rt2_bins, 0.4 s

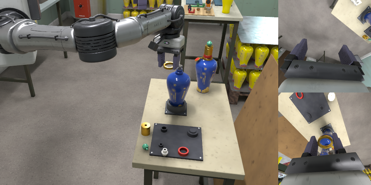R 570 -320 268, 0 -8 -100, -77 64 -5, 44. L 557 89 379, 0 0 -100, 0 -100 0, 94. Camera 258 -1183 724, 19 82 -54, 97 -23 0

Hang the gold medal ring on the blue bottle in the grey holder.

0 142 140 134 124 132 186 149 128 128 128 128 128 128 0
